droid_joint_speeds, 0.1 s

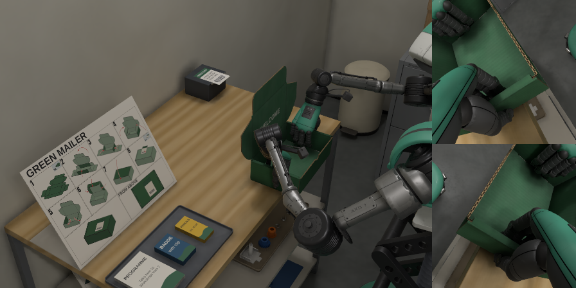R joints 47 38 -41 96 72 -86 -50, 478 -146 824, 0 -20 -98, 3 98 -20, 4, tips 16 38 123, 22 57 124, 4 58 124, -12 59 121, -27 63 109. L joints 52 34 -49 97 70 -84 -43, 473 96 826, 1 21 -98, -3 98 21, 4, tips 15 -40 123, 21 -59 125, 4 -60 124, -12 -61 121, -27 -60 109. Torso joints 235. Base. Camera -69 1288 1954, 43 -67 -60, -85 -53 -1

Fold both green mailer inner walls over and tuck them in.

[0.00, 0.00, 0.00, 0.00, 0.00, 0.00, 0.00, 1.00, 0.000, 0.000, 0.000, 0.000, 0.000, 0.000, 0.000, 0.000, 0.000, 0.000, 0.000, 0.000, 0.000, 0.000, 0.000, 0.00, 0.00, 0.00, 0.00, 0.00, 0.00, 0.00, 1.00, 0.000, 0.000, 0.000, 0.000, 0.000, 0.000, 0.000, 0.000, 0.000, 0.000, 0.000, 0.000, 0.000, 0.000, 0.000, 0.000, 0.000, 0.000, 0.00]
